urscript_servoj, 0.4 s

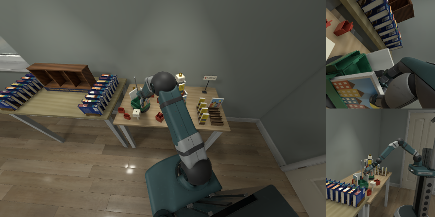R joints -8 48 93 -9 -37, 736 86 176, 32 -32 -89, 80 59 8, 7, tips 16 35 124, 22 57 125, 4 57 125. Torso joints 646. Base. Head -19 50. Camera 13 148 873, 60 -21 -77, -32 -95 0
servoj([-0.1380, 0.8351, 1.6165, -0.1525, -0.6414])
rq_move(236)
set_thumb([0.016, 0.035, 0.124])
set_index([0.022, 0.057, 0.125])
set_middle([0.004, 0.057, 0.125])
set_torso([0.646])
set_base([0.000, 0.000, 0.0000])
set_head([-0.3272, 0.8784])

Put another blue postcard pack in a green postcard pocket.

servoj([-0.1388, 0.8333, 1.6166, -0.1510, -0.6411])
rq_move(201)
set_thumb([0.016, 0.026, 0.124])
set_index([0.022, 0.066, 0.125])
set_middle([0.003, 0.066, 0.125])
set_base([0.000, 0.000, 0.0002])
set_head([-0.3283, 0.8784])
